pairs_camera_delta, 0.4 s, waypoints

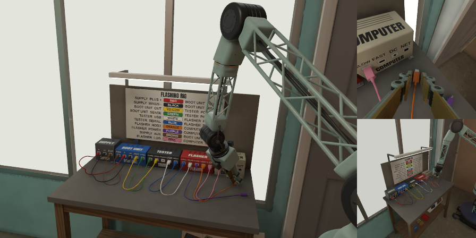R 288 307 1348, 43 70 58, 61 25 -75, 26. Camera 694, 4 -96 -28

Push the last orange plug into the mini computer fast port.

position x=+0 y=+0 z=+0 rotation rx=-0.4 ry=+0.0 rz=+0.0 grip=-26
